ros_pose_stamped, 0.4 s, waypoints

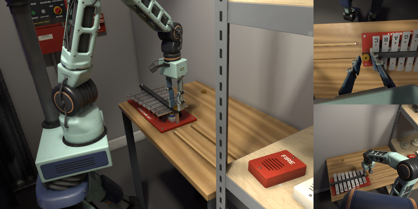R 385 96 100, 1 0 -100, -43 90 0, 36. Base. Camera 109 -840 577, 19 88 -44, 96 -25 -10
pose: {position: {x: 0.3854, y: 0.0956, z: 0.1004}, orientation: {x: -0.218, y: 0.976, z: 0.001, w: 0.003}}
gripper: {position: 0.0360}
base: {forward: 0.0000, left: 0.0000, turn_left: 0.000}

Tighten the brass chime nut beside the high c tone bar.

pose: {position: {x: 0.3853, y: 0.0956, z: 0.0995}, orientation: {x: -0.193, y: 0.981, z: 0.001, w: 0.003}}
gripper: {position: 0.0170}
